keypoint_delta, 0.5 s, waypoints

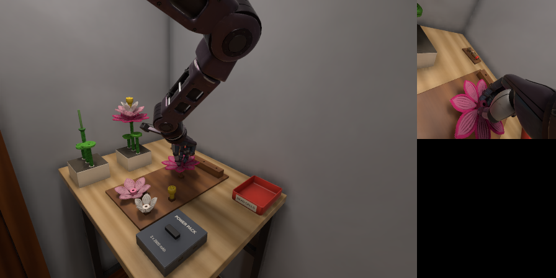R -69 329 591, -1 100 0, 42 0 91, 10, tips 12 27 104, 21 49 106, 5 50 105, -8 34 49, -18 33 44. Base. Camera 402, 3 38 92, 100 -7 0

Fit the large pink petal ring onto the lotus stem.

R444438473503501505492501490t502512496i498493497m500495498r500501499l500502498 B500500500
